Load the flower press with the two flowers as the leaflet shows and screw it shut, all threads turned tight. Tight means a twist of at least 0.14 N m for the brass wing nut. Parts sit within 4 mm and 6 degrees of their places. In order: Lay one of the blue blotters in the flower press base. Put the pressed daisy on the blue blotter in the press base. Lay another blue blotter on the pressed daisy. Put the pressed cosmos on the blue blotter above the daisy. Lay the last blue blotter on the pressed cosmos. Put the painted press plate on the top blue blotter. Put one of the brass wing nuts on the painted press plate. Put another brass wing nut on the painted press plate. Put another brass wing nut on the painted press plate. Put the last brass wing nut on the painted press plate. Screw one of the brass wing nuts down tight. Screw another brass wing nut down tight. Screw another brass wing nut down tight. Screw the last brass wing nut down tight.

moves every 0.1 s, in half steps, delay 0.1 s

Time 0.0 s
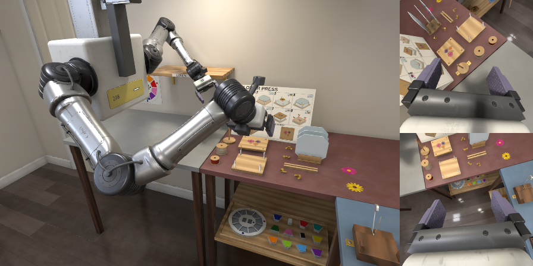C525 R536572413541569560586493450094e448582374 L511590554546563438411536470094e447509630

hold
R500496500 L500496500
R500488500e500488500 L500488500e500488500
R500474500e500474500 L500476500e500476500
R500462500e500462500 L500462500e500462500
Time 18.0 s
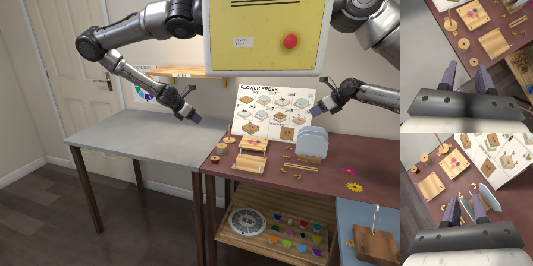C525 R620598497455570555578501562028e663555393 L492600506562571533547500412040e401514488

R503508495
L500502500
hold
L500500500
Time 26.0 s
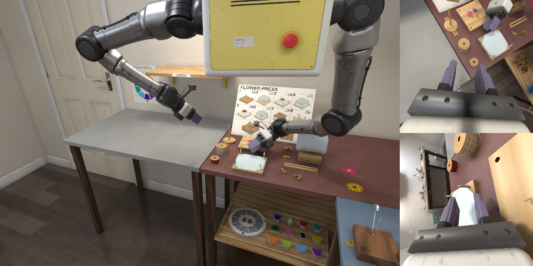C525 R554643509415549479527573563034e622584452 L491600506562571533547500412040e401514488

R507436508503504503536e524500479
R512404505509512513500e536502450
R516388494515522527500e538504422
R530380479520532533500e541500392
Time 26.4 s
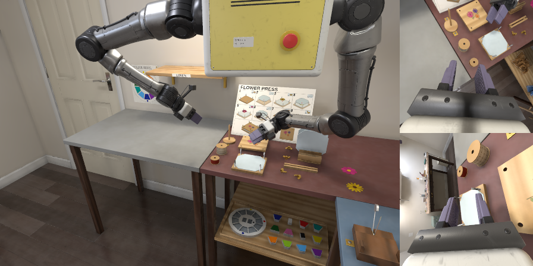C525 R556626510410542488525571565046e628584443 L491600506562571533547500412040e401514488

R546384468525540531500
R563398453525544529500
R573412444525548526500
R585430436523552517500
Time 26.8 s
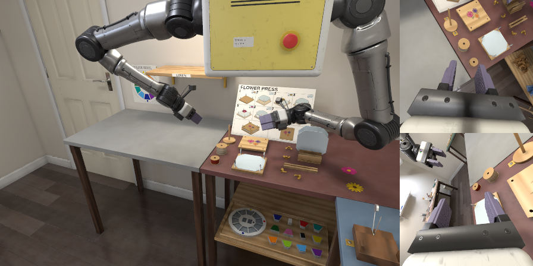C525 R568605502405523522532566569070e637581415 L492600506562571533547500412040e401514488

R593446430520554511500e496450334
R600460426518554503500e477442337
R603474423514556498500
R605488422509558492500
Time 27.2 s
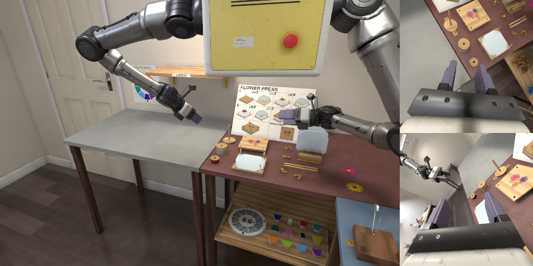C525 R588596488420515558554558560070e635569383 L491600506562571533547500412040e401514488

R606498421504558486500
R608510419499554480500
R609522418495552476500
R609536418488550471500
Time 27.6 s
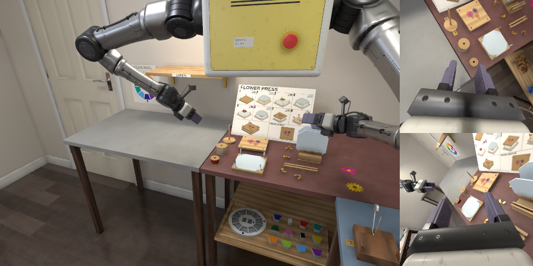C525 R610597473449523583580549535070e622555360 L492600506562571533547500412040e401514488

R605546419481548469500
R602560419475542469500
R596574421471538467500
R587590427464532465500
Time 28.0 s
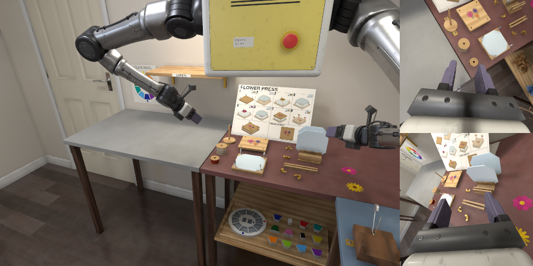C525 R631608457482544588595532503070e612546351 L491600506562571533547500412040e401514488

R575600434458528467500e544482496
R554592453462518475500e536500505
R535576470470512481500e479530518
R523570477473508484500e420558530
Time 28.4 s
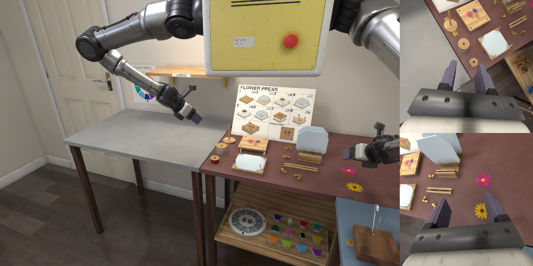C525 R643626448505565576598512484070e616547352 L492600506562571533547500412040e401514488

R517570480473508487500e402566540
R512566484472506490500
R509546489481504493500
R503522495
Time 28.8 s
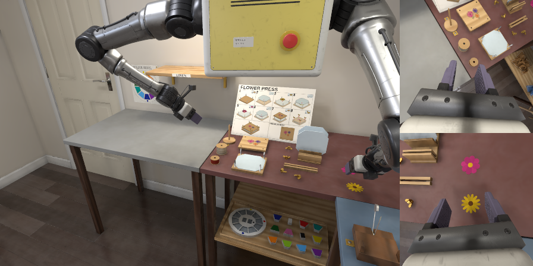C525 R645639445513576564598501479070e601558359 L491600506562571533547500412040e401514488

hold
hold
hold
hold
R502530511
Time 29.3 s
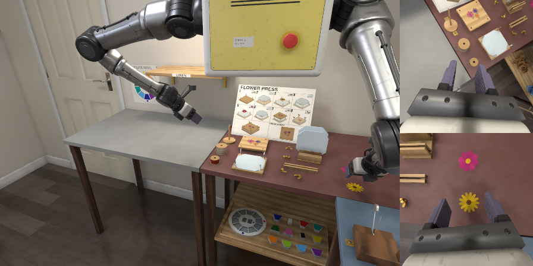C525 R646639444514577563598500479070e600558360 L491600506562571533547500412040e401514488

R504560520
R504566520
R502550509499500498500
R501528502
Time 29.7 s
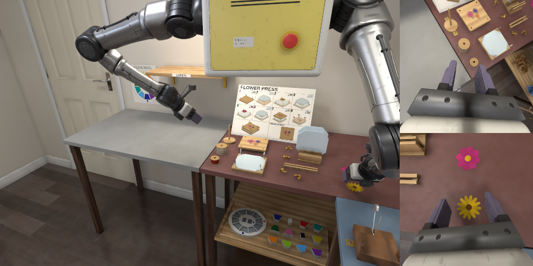C525 R646650448514576563598500479070e604564366 L491600506562571533547500412040e401514488

hold
R500500500
R500500497500500500497
hold
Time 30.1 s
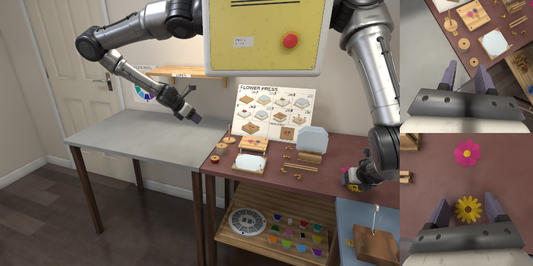C525 R646652448514577563598499479070e605564366 L491600506562571533547500412040e401514488

R500502500
hold
R498500501500500500497
hold
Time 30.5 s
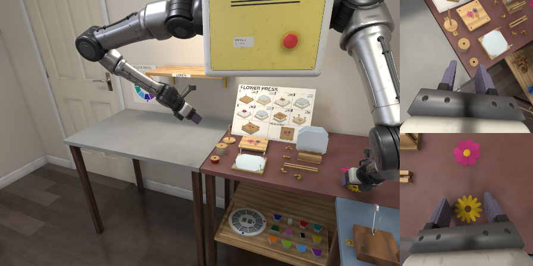C525 R646652448514577563598500479065e605564366 L491600506562571533547500412040e401514488

R501500502500500500497
hold
R501500502500500500497
hold
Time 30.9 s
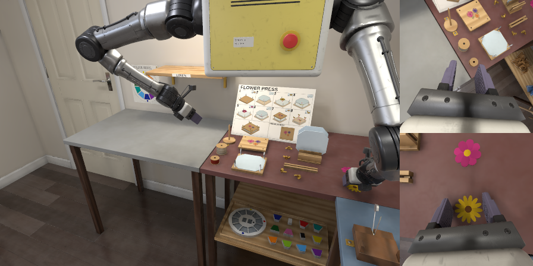C525 R646652448514577563598500479058e605564366 L492600506562571533547500412040e401514488

R500500500500500500497
hold
R500500500500500500497
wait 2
R494474502500498500500
R481450509500492503500
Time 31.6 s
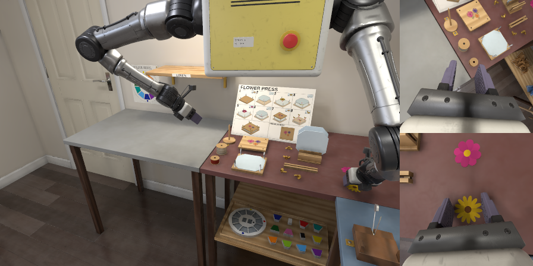C525 R646650448514577563598500479057e604564366 L492600506562571533547500412040e401514488

R443444526502476509500
R406454547505460514500
R378468561504448517500
R368478565506444516500
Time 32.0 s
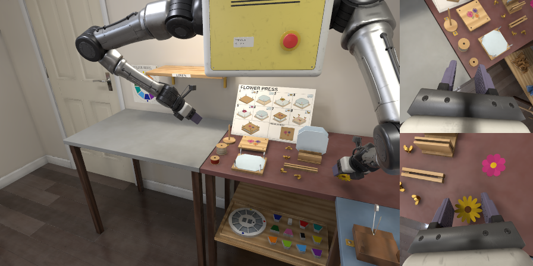C525 R629641456492576564600508503057e607561363 L492600506562571533547500412040e401514488

R367484566506444513500
R367486563505442509500
R368488562505442506500
R370492561505442503500
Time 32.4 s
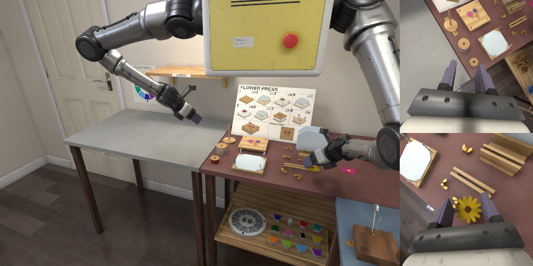C525 R602638468462572558590514542057e612566369 L491600506562571533547500412040e401514488

R371492562504442499500
R370494563506442495500
R371494562508442493500e487554586
R371498559506442492500
